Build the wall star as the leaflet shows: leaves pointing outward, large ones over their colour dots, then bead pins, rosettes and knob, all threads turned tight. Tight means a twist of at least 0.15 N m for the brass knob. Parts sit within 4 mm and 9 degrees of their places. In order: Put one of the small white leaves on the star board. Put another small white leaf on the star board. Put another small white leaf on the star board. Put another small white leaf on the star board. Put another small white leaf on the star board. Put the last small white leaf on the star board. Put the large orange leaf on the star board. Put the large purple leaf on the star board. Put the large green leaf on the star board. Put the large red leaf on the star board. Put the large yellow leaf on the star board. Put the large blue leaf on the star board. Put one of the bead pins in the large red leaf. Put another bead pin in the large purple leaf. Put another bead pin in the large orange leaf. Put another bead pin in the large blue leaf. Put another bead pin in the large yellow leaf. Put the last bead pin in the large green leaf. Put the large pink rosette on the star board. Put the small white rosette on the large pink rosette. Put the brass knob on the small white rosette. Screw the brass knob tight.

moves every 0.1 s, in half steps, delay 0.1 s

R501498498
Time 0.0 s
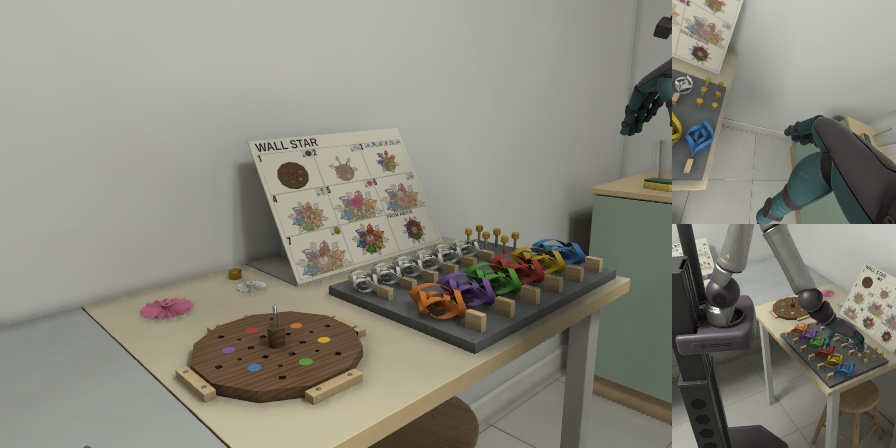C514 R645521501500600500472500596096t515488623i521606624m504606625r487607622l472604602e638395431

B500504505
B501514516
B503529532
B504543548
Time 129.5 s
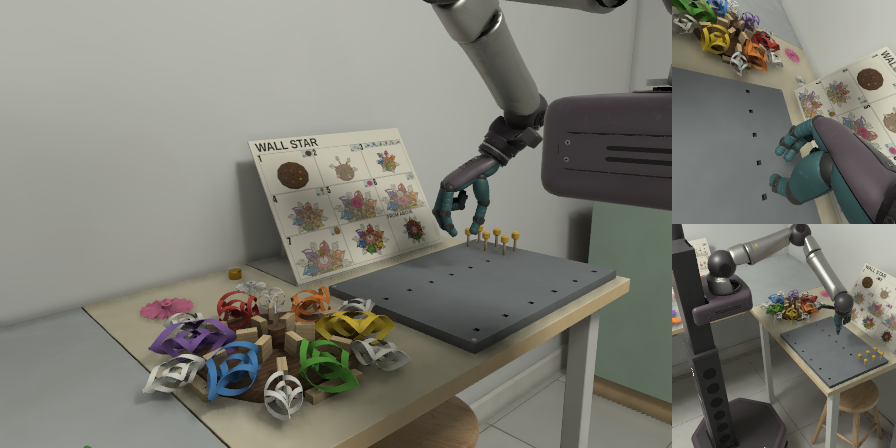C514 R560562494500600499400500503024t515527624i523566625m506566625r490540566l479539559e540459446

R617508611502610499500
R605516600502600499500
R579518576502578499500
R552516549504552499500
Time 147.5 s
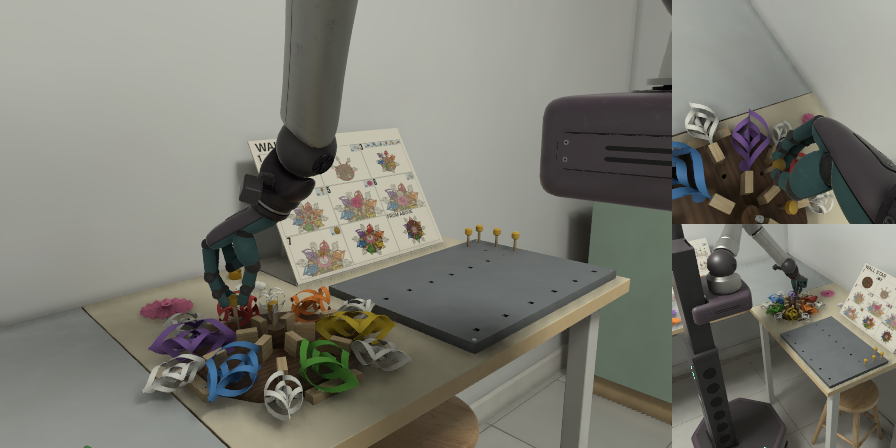C514 R464569427500600500406500533007t516534624i525557626m507556625r490543556l478541551e504448369

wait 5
R504498501
hold
Rt502514496i497489496m499496498
R504498501
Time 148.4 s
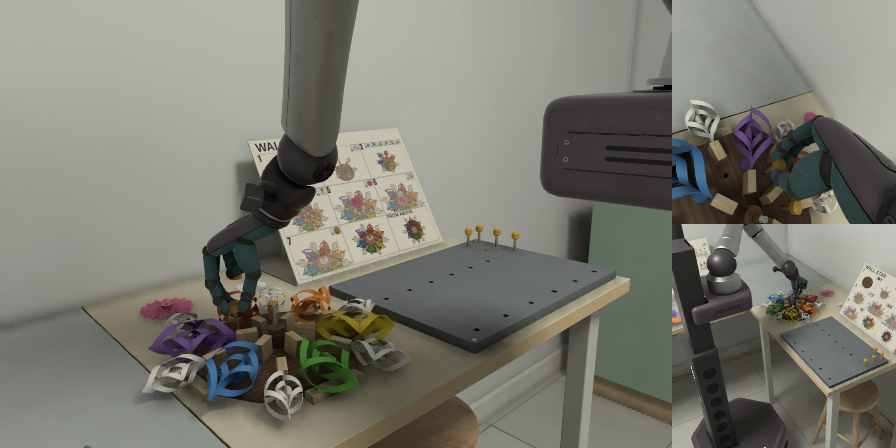C514 R464570427500600500406500533007t516534624i525557626m507556625r490543556l478541551e504449369

hold
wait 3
R504500499
hold
R504506499
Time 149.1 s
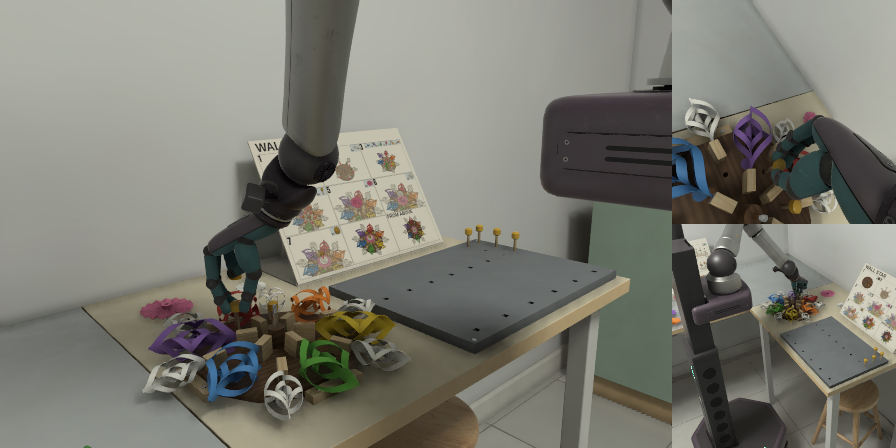C514 R464570427500600500406500533007t515534624i524557626m506556625r490543556l478541551e504449369

R502510499
R502510499
R502508501
hold
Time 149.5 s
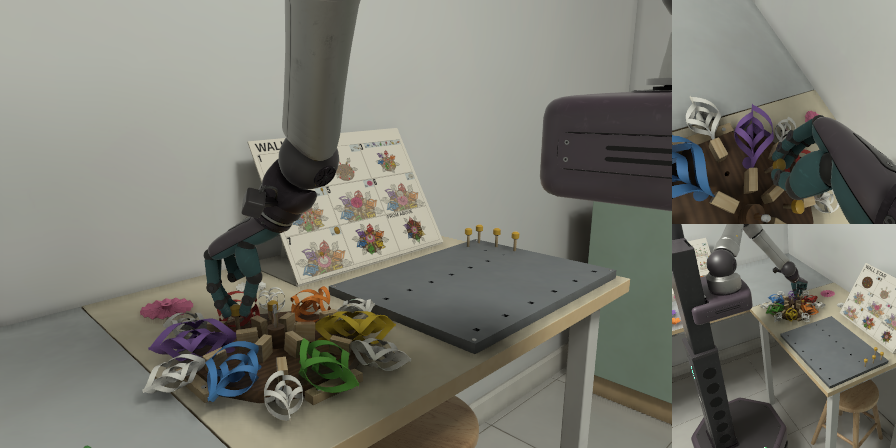C514 R464571427500600500406500533007t515534624i524557626m506556625r490543556l478541551e504450369

hold
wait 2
R502500499
R502502499
R502508499
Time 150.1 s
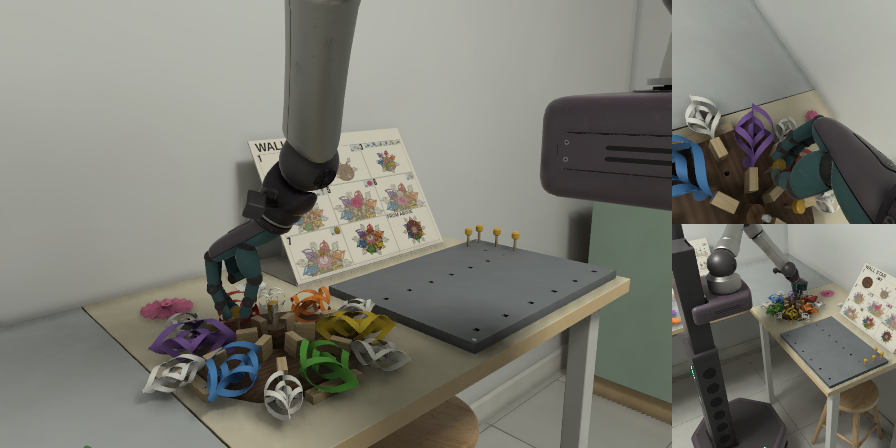C514 R464572427500600500406500533007t515534624i524557626m506556625r490543556l478541551e503451369

R504512499
R504512499
Rt502511497i498491497m500497499
Rt501504499i499497499m500499500
